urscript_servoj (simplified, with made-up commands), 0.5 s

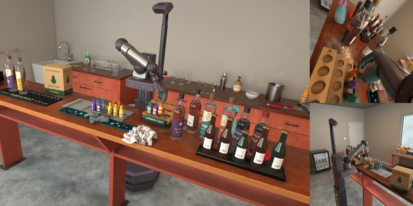R joints 7 54 67 89 -60 36 14, 508 385 165, 0 0 -100, 50 87 0, 9, tips 14 33 124, 24 57 126, 6 58 125, -10 42 57, -22 41 52. Torso joints 857. Base. Camera 1826 819 674, -88 -32 -35, -37 92 9
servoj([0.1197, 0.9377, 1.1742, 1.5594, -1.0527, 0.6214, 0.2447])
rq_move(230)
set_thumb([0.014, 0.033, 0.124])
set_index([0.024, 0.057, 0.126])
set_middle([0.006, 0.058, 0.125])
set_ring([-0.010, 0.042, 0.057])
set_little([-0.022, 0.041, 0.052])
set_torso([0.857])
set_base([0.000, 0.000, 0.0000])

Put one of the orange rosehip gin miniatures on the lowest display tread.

servoj([0.1087, 0.9476, 1.1502, 1.5656, -1.0689, 0.5972, 0.2577])
rq_move(255)
set_thumb([0.017, 0.043, 0.123])
set_index([0.023, 0.051, 0.124])
set_middle([0.006, 0.056, 0.125])
set_little([-0.021, 0.041, 0.052])
